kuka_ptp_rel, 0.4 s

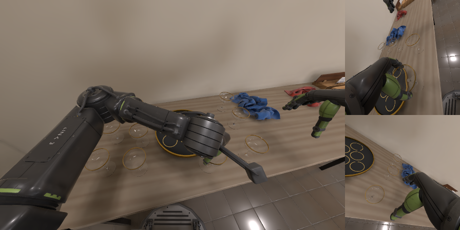R joints 57 105 -35 122 -85 71 -155, 361 -417 269, 0 0 -100, 100 1 0, 96, tips 15 -12 123, 21 106 124, 4 106 125, -13 107 122, -28 104 102. L joints 89 1 -84 121 57 -86 75, 294 -143 167, 0 1 -100, -71 70 0, 76, tips 15 -3 124, 23 -94 126, 6 -96 125, -10 -40 59, -21 -40 53. Torso joints 375. Base. Head 0 45. Camera 102 -3 546, 71 1 -71, 0 -100 0

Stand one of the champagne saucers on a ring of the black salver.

R: PTP_REL {A1 0.00, A2 0.05, A3 -0.10, A4 0.01, A5 0.00, A6 -0.10, A7 -0.03}
L: PTP_REL {A1 2.15, A2 7.43, A3 4.04, A4 -7.61, A5 6.40, A6 5.04, A7 -13.95}
L: GRIP(61.7)
L: SET_ring({ring_x 0.4, ring_y -0.9, ring_z -1.1})
L: SET_little({little_x -0.3, little_y -0.7, little_z -1.1})
